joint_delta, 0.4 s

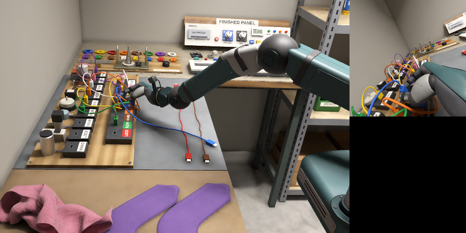R joints -48 69 64 -27 77, 589 652 65, 4 93 -37, 100 -4 0, 6, tips 15 31 124, 16 60 126, 7 45 64. Torso joints 626. Base. Camera -504 573 608, 87 -9 -49, -7 -100 6

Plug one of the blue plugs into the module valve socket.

R500507496493501494t502507498i501493498m500500500 B500500500
